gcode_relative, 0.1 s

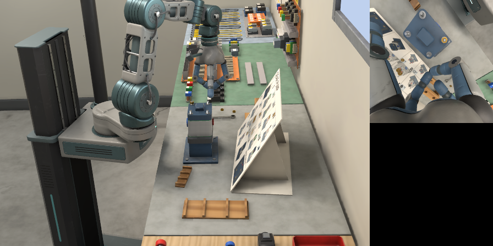R 367 190 1021, 3 -8 -100, -21 97 -8, 127, tips 0 -125 136, 9 0 145, 0 21 124, -9 0 146. Base. Camera 767 -1436 1713, -27 86 -44, 96 27 -5

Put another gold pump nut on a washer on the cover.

G91 G1 X-2.8 Y-8.4 Z-5.2 A0.0 B0.0 C0.0 S126.8
